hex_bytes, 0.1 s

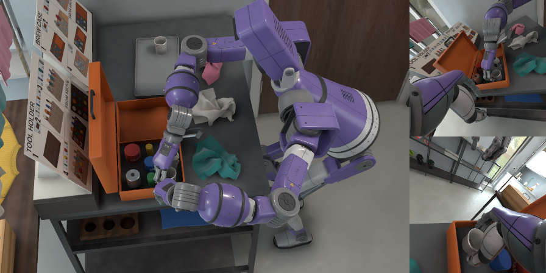R -149 1663 1043, -1 100 1, -54 0 -84, 61, tips 15 9 124, 24 84 125, 6 85 126, -10 40 65. L -119 1525 851, 0 100 0, 60 0 -80, 32, tips 15 -23 124, 21 -70 126, 4 -70 125, -12 -70 122. Base. Camera 2507, -1 81 58, 100 2 0

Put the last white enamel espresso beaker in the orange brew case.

8008007C08008008005CC800800800800800800800800800800800800800800800800800800AC1800800800800800800800800800800800800800800800
